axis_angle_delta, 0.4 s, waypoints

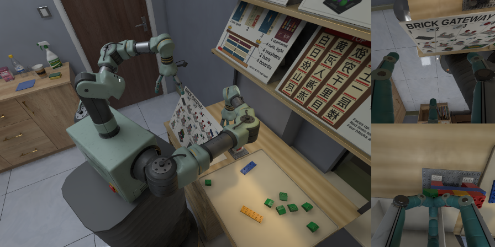R 605 -118 105, 0 1 -100, -77 -64 0, 0, tips 0 -5 132, 5 4 131, -6 4 132. L 482 182 337, 0 0 -100, 0 -100 0, 142, tips 0 82 147, 71 -41 147, -71 -41 147. Base. Camera -127 -508 944, 51 51 -70, 65 -76 -8

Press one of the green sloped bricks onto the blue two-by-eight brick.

right position: 0.0 -0.1 -0.6; rotation: -0.66 0.74 -0.13 0.2; gripper: 2.0; thumb: 0.0 1.8 -1.5; index: -2.2 -1.4 -2.4; middle: 2.3 -1.4 -2.4
left position: 0.1 0.0 0.0
base: 0.0 0.0 0.0
